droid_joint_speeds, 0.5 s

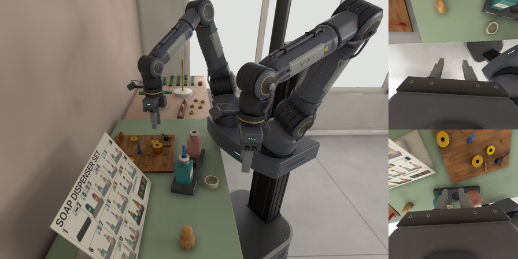R joints -36 30 -24 96 -8 62 63, 457 -116 229, 0 0 -100, -69 -72 0, 27. L joints -3 4 -5 105 -21 71 -35, 382 293 281, 0 0 -100, -63 -78 0, 46. Torso joints 519. Base. Camera 768 644 672, -47 -73 -50, -84 54 0

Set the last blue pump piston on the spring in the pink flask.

[0.49, 0.11, -0.05, 0.03, 0.03, -0.31, -0.47, 0.76, 0.00, 0.00, 0.00, 0.00, 0.00, 0.00, 0.00, 0.58, 0.000, 0.000, 0.000, 0.000]
